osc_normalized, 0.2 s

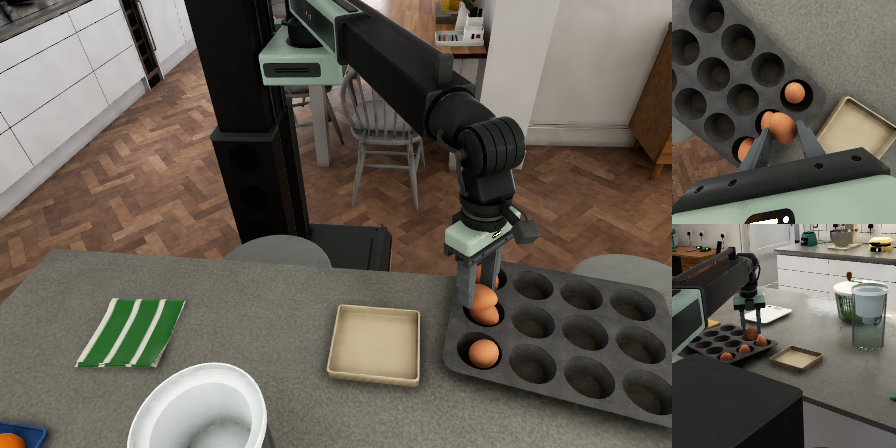R 465 -797 1021, 7 -7 -99, -71 -70 0, 42. Camera 347 -1276 1571, -16 74 -65, 99 16 -7

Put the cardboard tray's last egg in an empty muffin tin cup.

[0.212, 0.173, -0.002, 0.034, 0.038, -0.001, 0.30]
